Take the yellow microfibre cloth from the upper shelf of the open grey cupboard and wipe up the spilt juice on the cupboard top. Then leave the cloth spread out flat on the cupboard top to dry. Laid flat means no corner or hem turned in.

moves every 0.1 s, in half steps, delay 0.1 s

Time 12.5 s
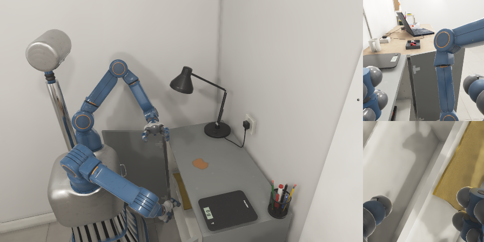C532 R473818505548570554546428552065t500456616i515543617m485543617e451716434 L458701525521508403402500479082t500553616i515449617m485449617e407631590

hold
hold
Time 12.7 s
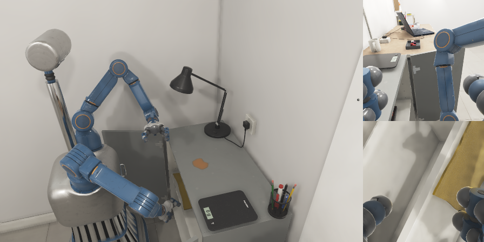C532 R473819505547570554546428552065t500456616i515543617m485543617e451716434 L458701525521508403402500479082t500553616i515449617m485449617e407631590

R512508508
R525516518
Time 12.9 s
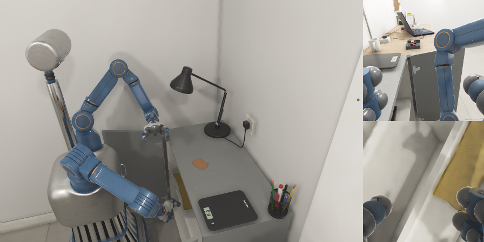C532 R474819506547570554546428552065t500456616i515543617m485543617e451717434 L458701525521508403402500479082t500553616i515449617m485449617e407631590

R535522526
R541526530
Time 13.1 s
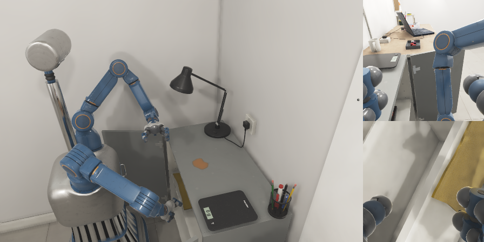C532 R478822509547570554546428552065t500456616i515543617m485543617e451719438 L458701525521508403402500479082t500553616i515449617m485449617e407631590

R543530530
R540530528
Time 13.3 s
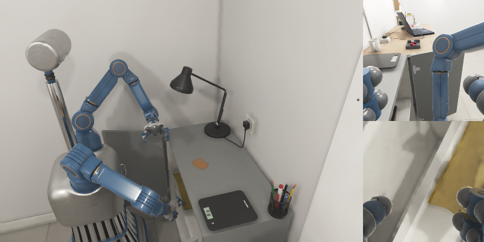C532 R482825512547570554546428552065t500456616i515543617m485543617e451722442 L458701525521508403402500479082t500553616i515449617m485449617e407631590

R529526522
R518524516
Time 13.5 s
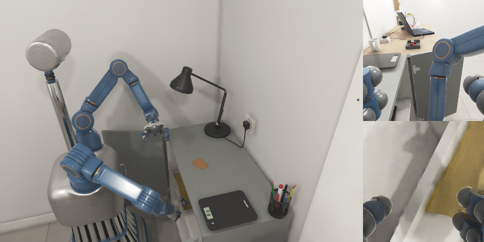C532 R486828515547570554546428552065t500456616i515543617m485543617e451725445 L458701525521508403402500479082t500553616i515449617m485449617e407631590

R512522512
R508520509
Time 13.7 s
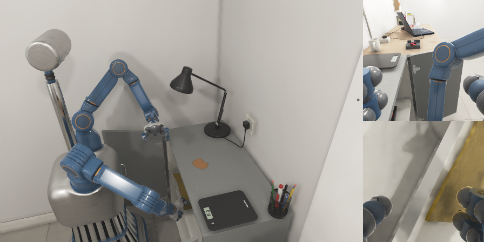C532 R488831516547570554546428552065t500456616i515543617m485543617e450728447 L458701525521508403402500479082t500553616i515449617m485449617e407631590

R508518508
R507514506
